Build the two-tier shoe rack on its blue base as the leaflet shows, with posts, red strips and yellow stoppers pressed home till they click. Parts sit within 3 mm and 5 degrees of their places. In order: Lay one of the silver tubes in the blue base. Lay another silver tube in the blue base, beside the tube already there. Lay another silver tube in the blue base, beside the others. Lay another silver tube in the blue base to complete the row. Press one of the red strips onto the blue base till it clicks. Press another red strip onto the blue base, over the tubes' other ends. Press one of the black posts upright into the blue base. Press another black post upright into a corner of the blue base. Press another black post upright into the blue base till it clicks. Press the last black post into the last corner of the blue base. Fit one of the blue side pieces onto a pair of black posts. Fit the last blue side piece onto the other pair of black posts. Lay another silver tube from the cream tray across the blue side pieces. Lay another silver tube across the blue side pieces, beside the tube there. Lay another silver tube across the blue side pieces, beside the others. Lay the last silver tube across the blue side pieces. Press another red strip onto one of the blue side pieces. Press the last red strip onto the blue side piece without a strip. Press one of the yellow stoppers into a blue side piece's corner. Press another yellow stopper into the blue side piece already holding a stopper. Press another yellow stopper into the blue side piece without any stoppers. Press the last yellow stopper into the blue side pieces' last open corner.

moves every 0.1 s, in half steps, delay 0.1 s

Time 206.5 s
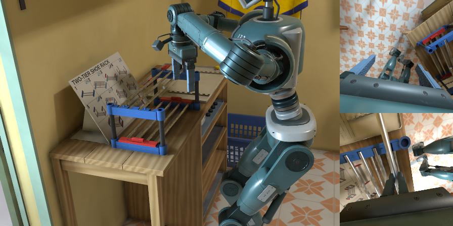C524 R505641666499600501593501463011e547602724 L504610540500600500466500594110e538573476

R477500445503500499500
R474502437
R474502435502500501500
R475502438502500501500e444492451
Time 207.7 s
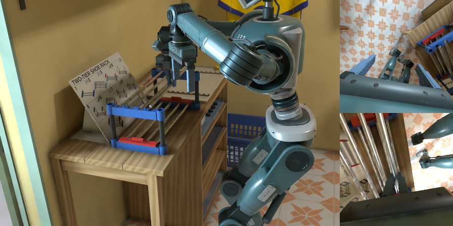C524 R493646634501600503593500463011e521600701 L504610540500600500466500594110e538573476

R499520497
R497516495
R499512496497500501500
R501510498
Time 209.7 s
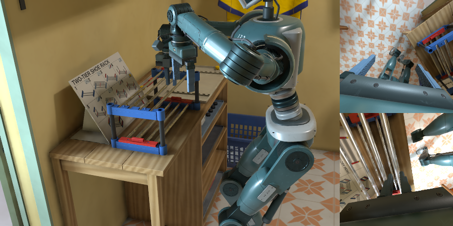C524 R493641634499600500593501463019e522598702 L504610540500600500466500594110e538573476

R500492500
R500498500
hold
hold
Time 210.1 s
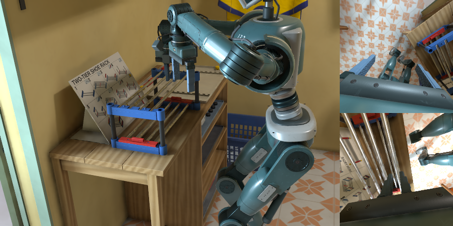C524 R493639634499600500593501463019e521597702 L504610540500600500466500594110e538573476

hold
B500499501
B499496507
B496491519
B494485532
B492478544
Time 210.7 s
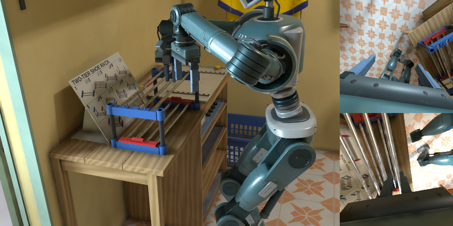C524 R493639632499600500595501468019e518597701 L509610539500600500461500592110e547573477

B490473555
B489469562
B489467567
B489465569
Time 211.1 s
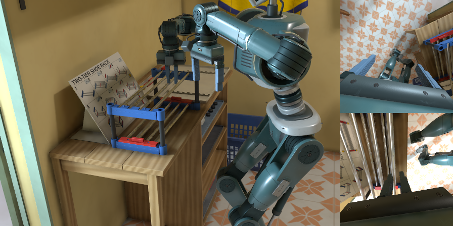C524 R494639625499600500599501489019e506597699 L530610538500600500443500582110e576573484

B489466569
B489468566
B490471560
B491475552
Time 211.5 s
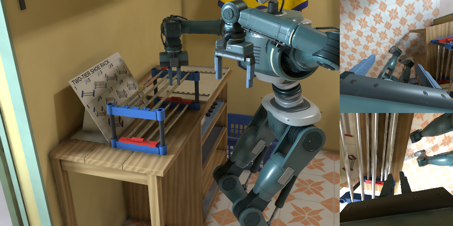C524 R497639620499600500600501507019e494597694 L548610541500600500429500571110e606573497

B493480541
B495486529
B497492516
hold
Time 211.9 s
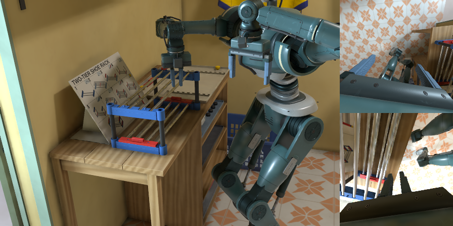C524 R498639618499600500599501516019e488597691 L557610543500600500423500563110e619573506

hold
hold
hold
hold
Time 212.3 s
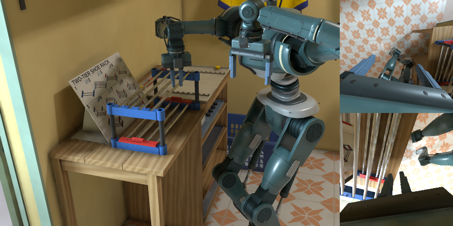C524 R498639618499600500599501516019e488597691 L556610543500600500423500563110e619573506

R495500524500502500500
R488502551500504500503
R482502578500506500500
R479502594500508500500
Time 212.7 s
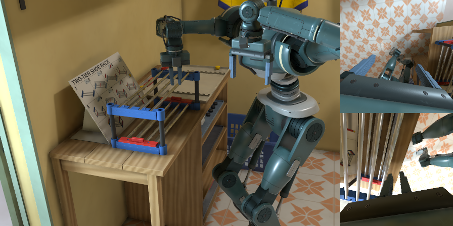C524 R496639628499600500599501514019e490598701 L556610543500600500423500563110e619573506

R478502602500510500500
R477502606500510500500
R477502606500510500500
R478502604503508499500
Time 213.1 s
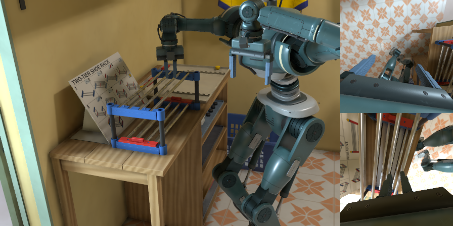C524 R491640651499600499600501506022e499599725 L556610543500600500423500563110e619573506

R478502604503508499500
R476502604500510500500
R476502604500510500500
R476502604502508501500
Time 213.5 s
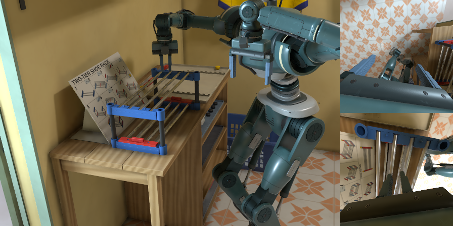C524 R485640677499600499600501498022e514599743 L557610543500600500423500563110e619573506

R476502604502508501500
R478502604500510500500
R477502606500510500500
R475502605502510501500
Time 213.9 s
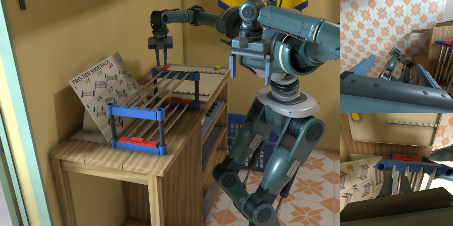C524 R481641698499600499600501492022e530597754 L557610543500600500423500563110e619573506

R476502604502510501500
R476502604500508500500
R476502604500508500500e537498516
R478502604502510501500e528502511
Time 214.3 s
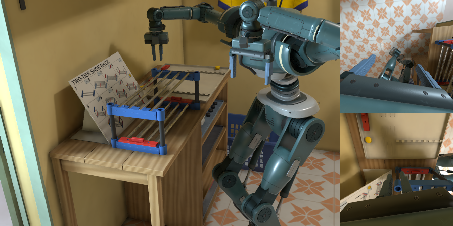C524 R475641724499600500599501484022e540596758 L557610543500600500423500563110e619573506

R478502604502510501500e520502508
R478504604500510500500
R476506604500510500500
R476512604502508501500
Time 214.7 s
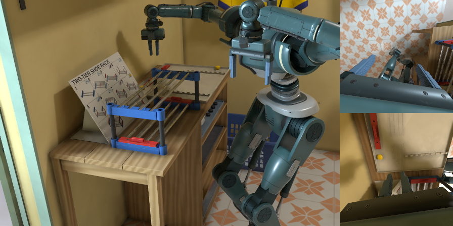C524 R470642748500600499597500477022e544596759 L557610543500600500423500563110e619573506

R477520602502508501500
R478532598502510501500
R478550590502510501500
R479564581502510501500
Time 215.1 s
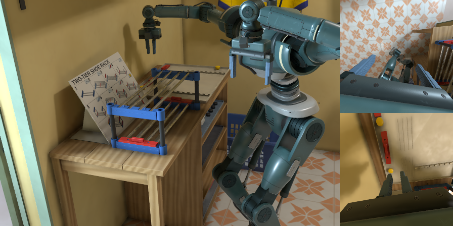C524 R466649767500600500596500471022e540596758 L557610543500600500423500563110e619573506

R484578566500508500500
R486590550500508500500
R489598534502510501500
R493596521501510503500
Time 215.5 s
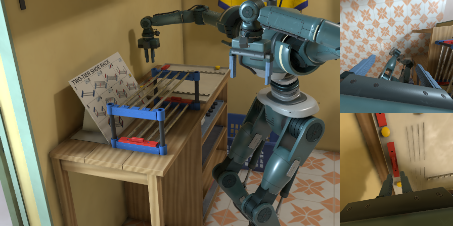C524 R463668779500600500593500464022e532599755 L557610543500600500423500563110e619573506

R497576510501506503500
R497552503500504500500
R498526499
R501508498
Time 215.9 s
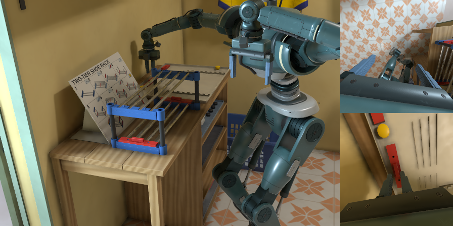C524 R462680780500600500592500461022e528602752 L556610543500600500423500563110e619573506

hold
R500500500
R498502499
R498516499
R501528498
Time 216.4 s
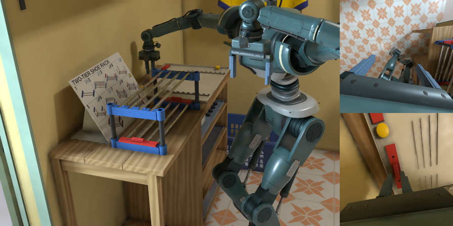C524 R462681780500600500592500461022e527602752 L557610543500600500423500563110e619573506

R501534498
R500532500
R500526500
R500522500
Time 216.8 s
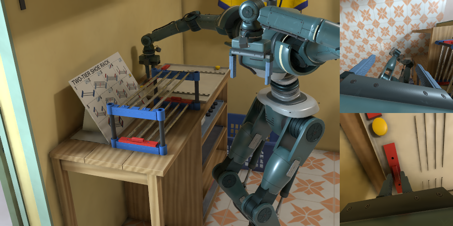C524 R462688780500600500592500461022e525605751 L556610543500600500423500563110e619573506

R500514500
hold
hold
R500500500502500501478
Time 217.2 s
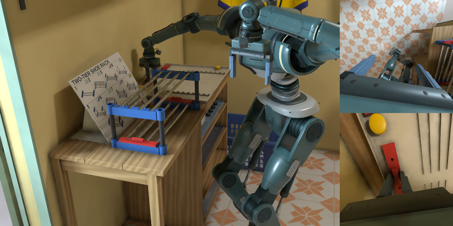C524 R462691780500600500592500461022e524606750 L557610543500600500423500563110e619573506

hold
R500500500500500500500
hold
R500500500
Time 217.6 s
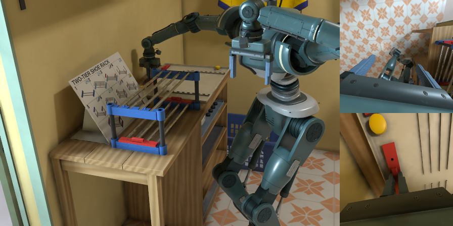C524 R462691780499600500592501461011e525606750 L556610543500600500423500563110e619573506

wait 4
R501500498
hold
hold
hold
R500480500
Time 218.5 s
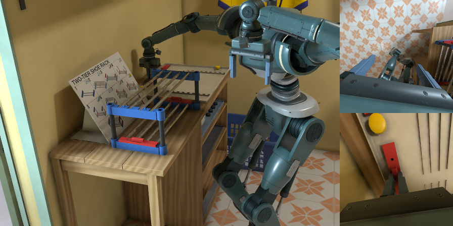C524 R462691780499600500592501461011e525606750 L557610543500600500423500563110e619573506

R500456500
R500430500
R501414498
R500404494
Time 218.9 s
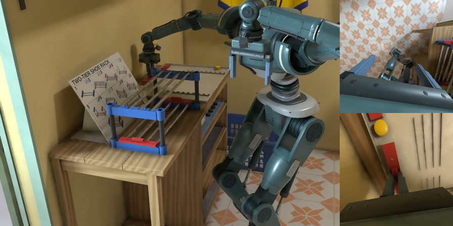C524 R462679780499600501592501461011e530601754 L556610543500600500423500563110e619573506

R500400487
R500400475
R499406462
R500414446500494500500
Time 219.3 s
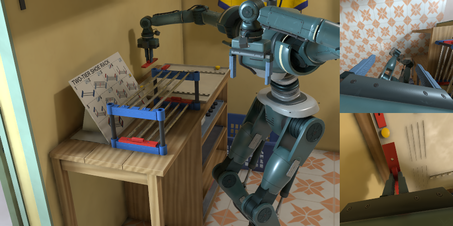C524 R462657775499600501592501461011e536597756 L557610543500600500423500563110e619573506

R501424431498488499500
R501440416498480499500
R500456408500474500500
R498470401501472498500
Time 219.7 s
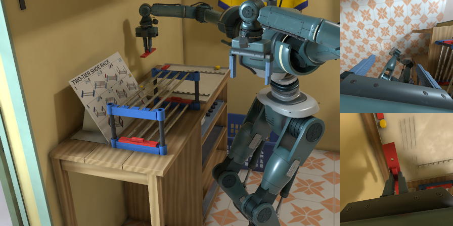C524 R462641759499600500596501472011e537596757 L557610543500600500423500563110e619573506

R499482397499472497500
R499492395498472499500
R500498393498472499500
R499500395498472499500
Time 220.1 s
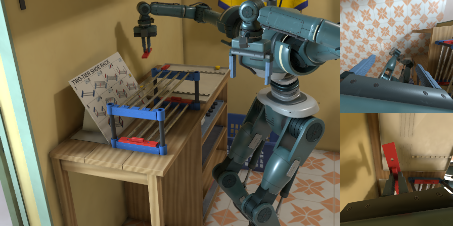C524 R462638733499600500600501496011e533597755 L557610543500600500423500563110e619573506

R497500394500472500500
R497500394500472500500e457502476 Le500502500
R499498395498472499500
R499496395498474499500
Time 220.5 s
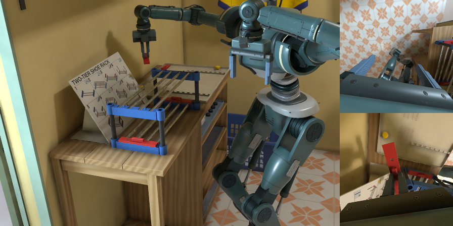C524 R462638713499600500599501515011e524597750 L556610543500600500423500563110e619573506

R499500395500474500500
R499500397500472500500
R499500395500472500500
R499500395498472499500
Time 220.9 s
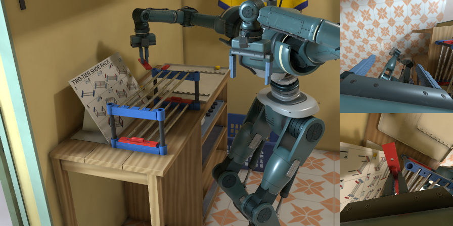C524 R462637689499600500594500535011e511598740 L557610543500600500423500563110e619573506

R499500395498472499500e445498443
R499500395500472500500e447496435
R499498397499472502500e451498430
R499498397499474502500e454498427
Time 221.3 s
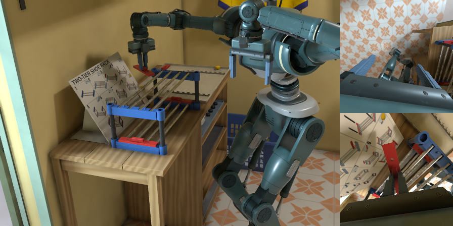C524 R462637666500600500584500555011e500598726 L557610543500600500423500563110e619573506

R499498395500474500500e456498419
R499500395500472500500e461498417
R499500395498472499500e466498414
R499498397498472499500e476494411
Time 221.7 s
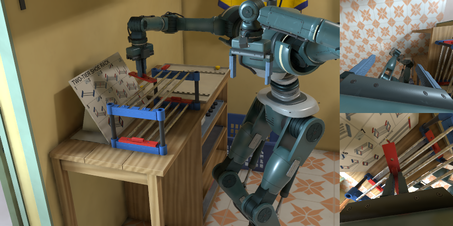C524 R462637642500600500570500571011e491597707 L556610543500600500423500563110e619573506

R499498397499472502500
R499498395499472502500
R499500395500474500500
R498500399500474500500
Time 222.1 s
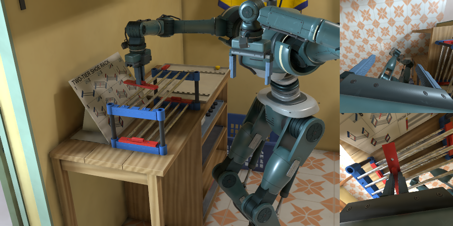C524 R462637619500600500554500584011e488596684 L557610543500600500423500563110e619573506

R498500405497474501500
R500500427497480501500
R499498449499488502500
R500498475499494502500
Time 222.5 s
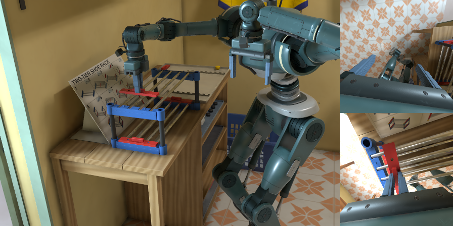C524 R462637600500600500539500592011e490595668 L557610543500600500423500563110e619573506

hold
hold
hold
R491502481
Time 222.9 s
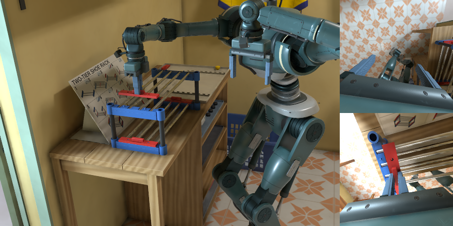C524 R462637598499600500537501593011e490595667 L556610543500600500423500563110e619573506

R483506461
R482514457
R486522464
R491526481
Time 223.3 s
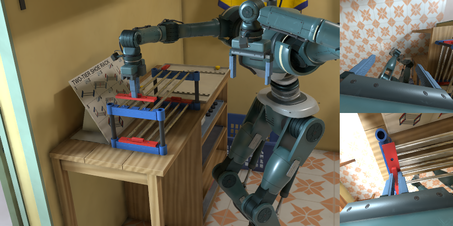C524 R458639591499600500537500593011e494595656 L557610543500600500423500563110e619573506

R496526492
R499522497
R500520500
R502512501
